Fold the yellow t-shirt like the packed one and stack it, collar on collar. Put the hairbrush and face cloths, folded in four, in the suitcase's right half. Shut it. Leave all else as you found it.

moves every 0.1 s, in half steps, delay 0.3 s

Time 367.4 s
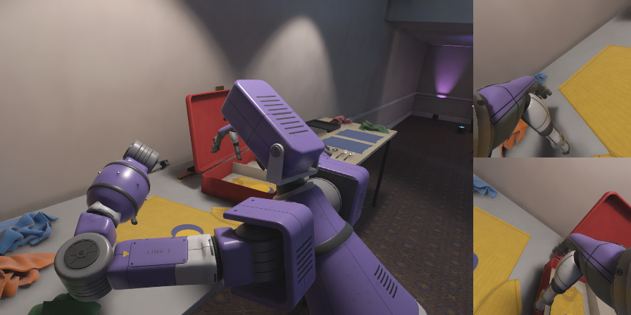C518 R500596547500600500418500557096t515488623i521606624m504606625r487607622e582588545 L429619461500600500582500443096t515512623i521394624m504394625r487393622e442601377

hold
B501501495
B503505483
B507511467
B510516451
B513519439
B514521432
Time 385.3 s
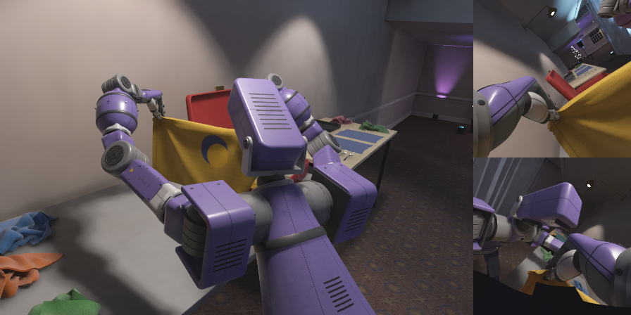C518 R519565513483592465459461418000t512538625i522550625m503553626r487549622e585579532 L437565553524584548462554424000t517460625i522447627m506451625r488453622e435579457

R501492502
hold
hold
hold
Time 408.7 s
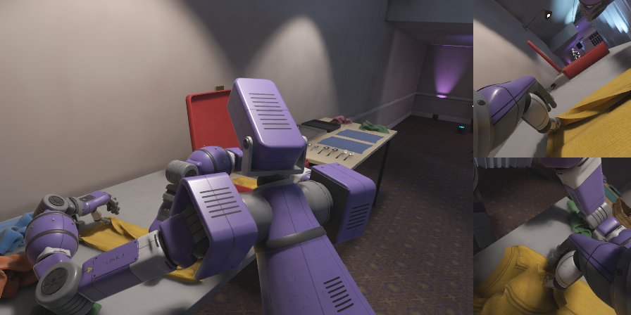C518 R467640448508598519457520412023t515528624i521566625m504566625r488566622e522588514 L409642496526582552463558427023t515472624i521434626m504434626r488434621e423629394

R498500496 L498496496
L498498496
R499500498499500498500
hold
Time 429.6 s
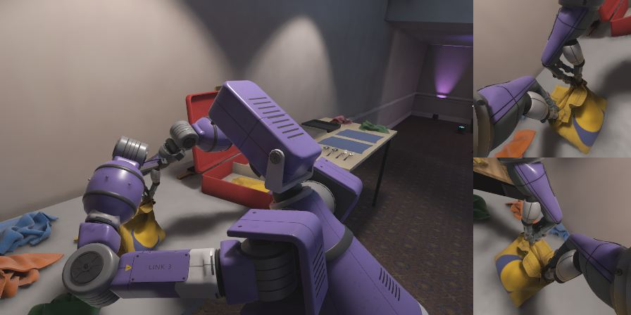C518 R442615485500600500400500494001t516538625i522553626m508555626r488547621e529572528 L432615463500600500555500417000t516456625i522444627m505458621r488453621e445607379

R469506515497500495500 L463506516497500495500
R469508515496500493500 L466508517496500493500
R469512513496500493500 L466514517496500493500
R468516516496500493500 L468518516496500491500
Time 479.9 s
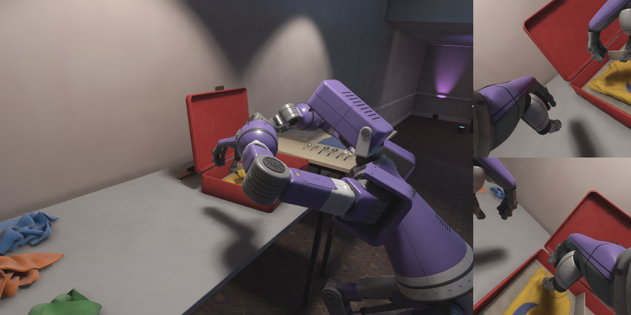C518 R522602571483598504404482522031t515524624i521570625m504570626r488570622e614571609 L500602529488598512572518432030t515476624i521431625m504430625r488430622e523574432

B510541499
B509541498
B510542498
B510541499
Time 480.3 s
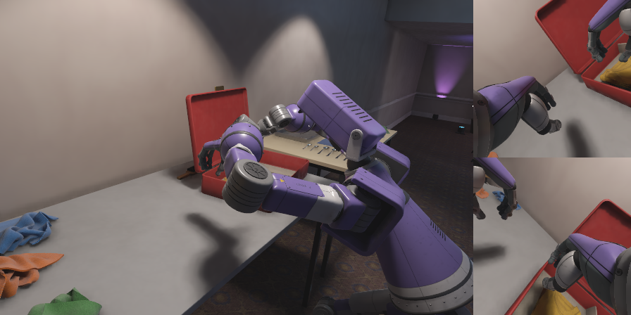C518 R511602559483598504404482523031t515524624i521570625m504570626r488570622e603571596 L488602517488598512571518432030t515476624i521431625m504430625r488430622e511574420

B510542499
B510542499
B510542498
B510541499
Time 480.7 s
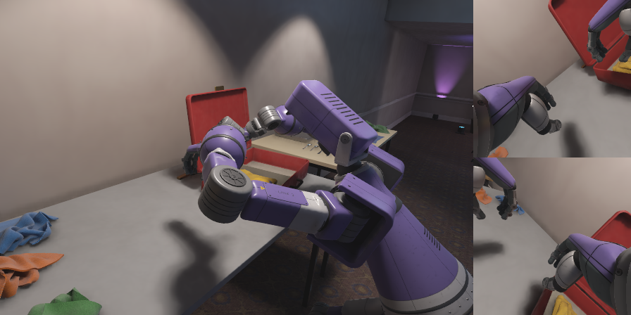C518 R499602546483598504404482523031t515524624i521570625m504570626r488570622e592571583 L477602504488598513571518432030t515476624i521431625m504430625r488430622e499574407

L502500504498500501500 B510541499
Le502492499 B510539499
L500500500 B509539499
B509539499
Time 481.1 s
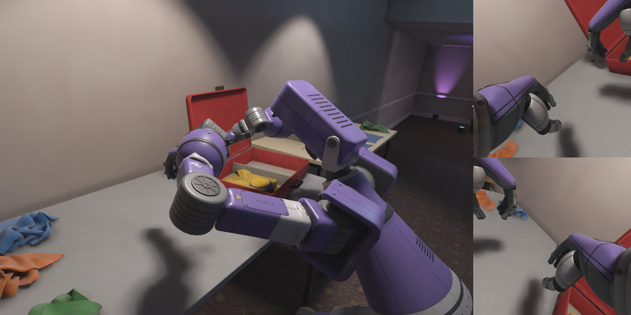C518 R488602533483598504404482523031t515524624i521570625m504570626r488570622e580571570 L465602491488598513571518432030t515476624i521431625m504430625r488430622e487574394

B509537499
B509536498
B509535498
B508533499
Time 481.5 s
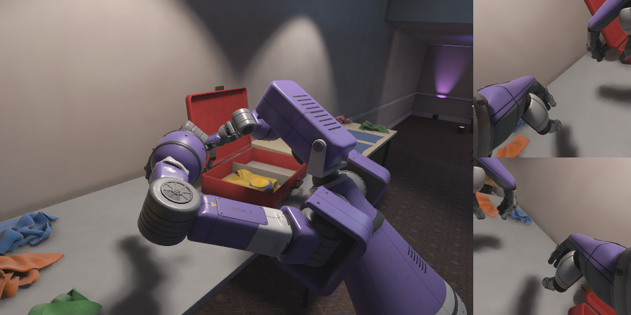C518 R476602521483598504404482524031t515524624i521570625m504570626r488570622e569571557 L453602479487598512571517431030t515476624i521431625m504430625r488430622e475573382

B507532500
B507531499
B507529499
B507527499
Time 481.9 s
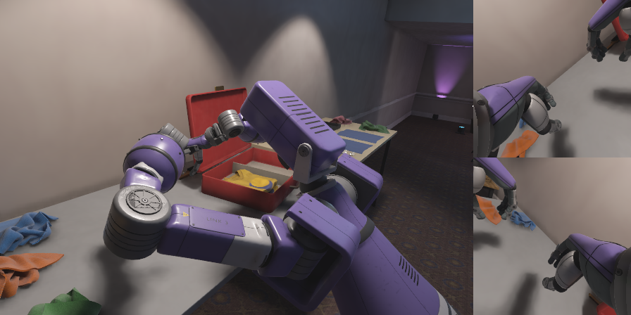C518 R466602510483598504405482524031t515524624i521570625m504570626r488570622e559571546 L443602468488598512570517431030t515476624i521431625m504430625r488430622e464573371

B506525499
B505523499
B505522499
B505520500
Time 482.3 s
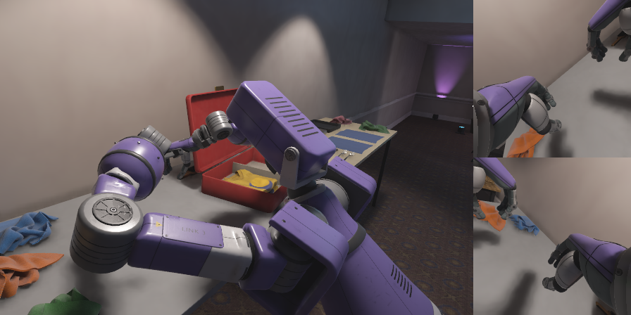C518 R457602501483598504405482524031t515524624i521570625m504570626r488570622e550571537 L434602459488598512570517431030t515476624i521431625m504430625r488430622e455573362

B504517500
B503514500
B503513499
B503511499
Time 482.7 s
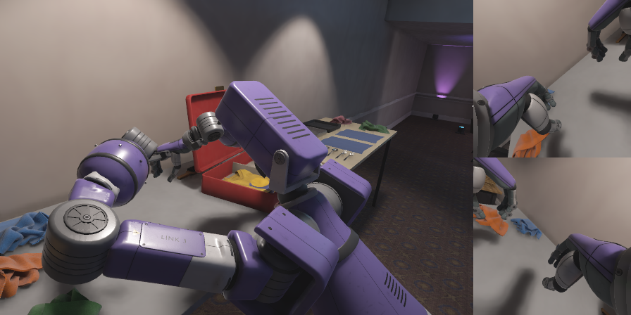C518 R451602494483598504405482525031t515524624i521570625m504570626r488570622e544571530 L428602453488598512570517431030t515476624i521431625m504430625r488430622e449573355

B502508500
B501506500
hold
hold
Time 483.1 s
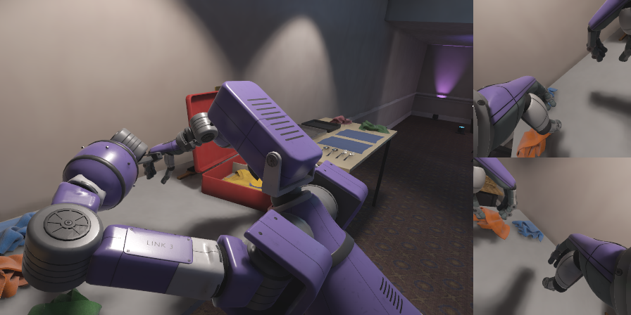C518 R447602490483598504405482525031t515524624i521570625m504570626r488570622e540571526 L424602449488598512570517431030t515476624i521431625m504430625r488430622e445573351

hold
hold
hold
hold
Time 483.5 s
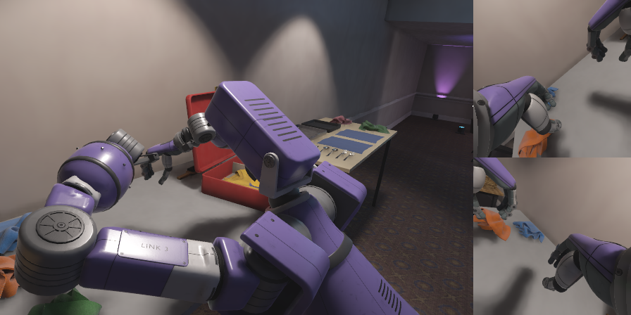C518 R446602489483598504405482525031t515524624i521570625m504570626r488570622e539571524 L423602447488598512570517431030t515476624i521431625m504430625r488430622e444573350

B506503503
B518508510
B533515518
B542520523
B544522524
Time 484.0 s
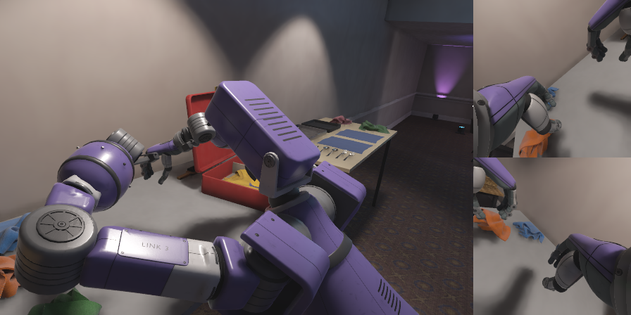C518 R445602489482598504405482524031t515524624i521570625m504570626r488570622e538571525 L422601447487598512570518431030t515476624i521431625m504430625r488430622e443573350

B537518521
B524511513
hold
hold
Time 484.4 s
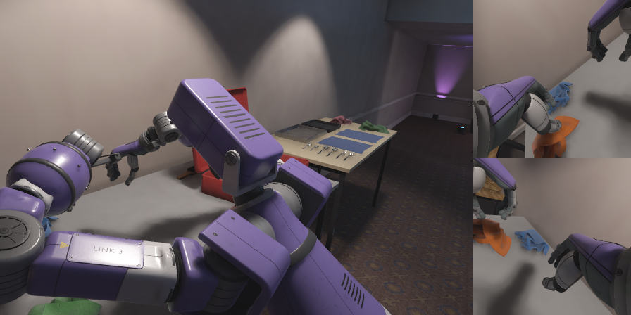C518 R419602482483598503403483518031t515524624i521570625m504570626r488570622e513571524 L399602439487599511575517436030t515476624i521431625m504430625r488430622e429573344

hold
hold
hold
hold
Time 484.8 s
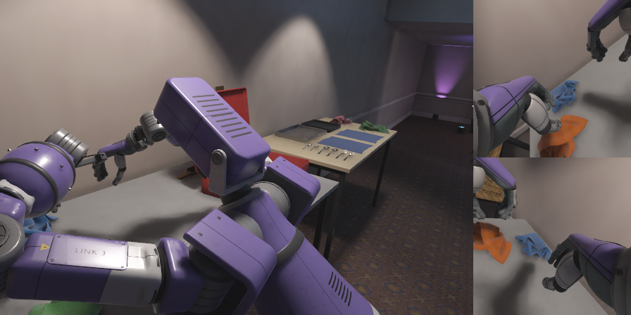C518 R415602480482598503403482517031t515524624i521570625m504570626r488570622e504571523 L395602437487598511576517437030t515476624i521431625m504430625r488430622e424573341

hold
R487510506500500504500t500498500i500502500m500502500r500503500 L493508508500498500500
R473522513502498508500i500503500m500503500 L482520518501494502500
R457536521502498513500 L474532528501490502500
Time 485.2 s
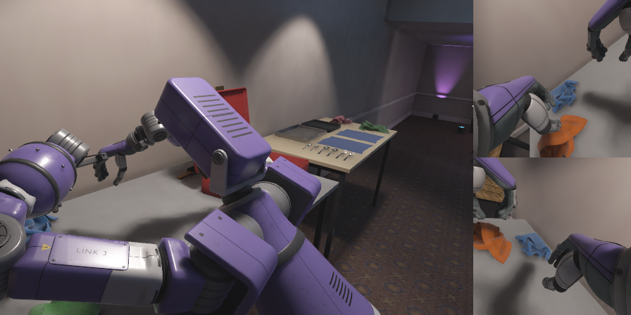C518 R415602480482598503403482516031t515524624i521570625m504570626r488570622e504571524 L395602437487598511576517437030t515476624i521431625m504430625r488430622e424573341

R448542526501498515500t500499500 L470538535502490504500
R444546527502496517500 L467540536502488504500
R444546527503496519500e489536501 L465540537502488504500
R444548527503496519500e486534498 L465540537504488503500
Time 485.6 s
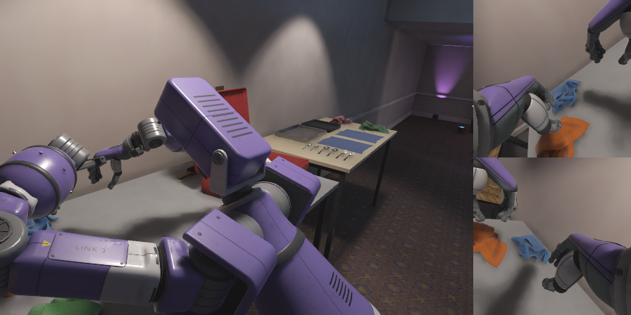C518 R408607483476597503404476515035t515522624i521572625m504572626r488572622e503575524 L391607441485598511578518441030t515476624i521431625m504430625r488430622e422574345

R444546527503498519500 L465540537504488503500
R444548527503498519500 L467540536502488504500
R444546527503496519500e489528496 L467538536503488505500e493514546
R443548528502496517500e479544490 L467540536503488505500
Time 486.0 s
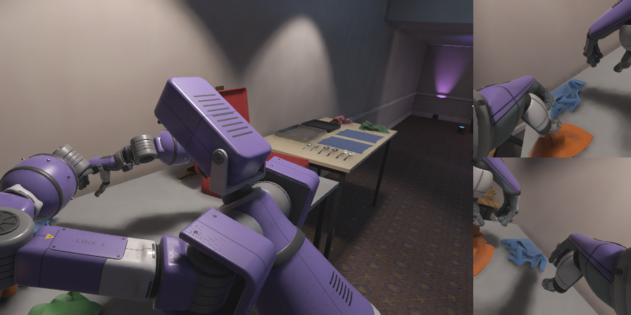C518 R395617489464593504408464512036t515522624i521573625m504573626r488572622e500582524 L383615449482598511583521448030t515476624i521431625m504430625r488430622e419578354

R443544526502498517500e476554487 L467540536502488504500
R448544526502498517500 L468540534502490504500
R452538524503498516500 L471532532502490504500
R462530519502498513500 L478524524502492504500
